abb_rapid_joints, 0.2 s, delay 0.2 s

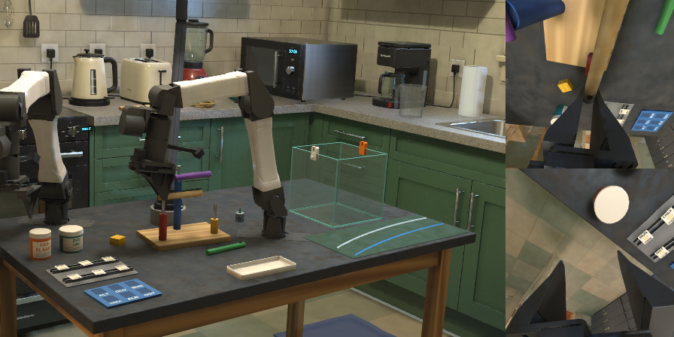R joints 0 22 77 78 89 0, 398 -296 123, 4 1 -100, 0 100 1, 75. L joints 62 12 88 72 90 5, 206 19 134, 7 -13 -99, 84 55 -1, 15. Camera 2075 313 635, -98 -4 -22, -5 100 5
T_ROB_R: MoveAbsJ [0.3,22.2,77.2,78.1,89.3,0.5], vmax, fine, tool0;
T_ROB_R: g_MoveTo 75.0;
T_ROB_L: MoveAbsJ [61.9,11.6,87.9,72.1,89.9,5.1], vmax, fine, tool0;
T_ROB_L: g_MoveTo 15.4;

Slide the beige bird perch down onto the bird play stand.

T_ROB_L: MoveAbsJ [61.9,11.5,91.3,68.9,89.9,5.1], vmax, fine, tool0;
T_ROB_L: g_MoveTo 10.5;
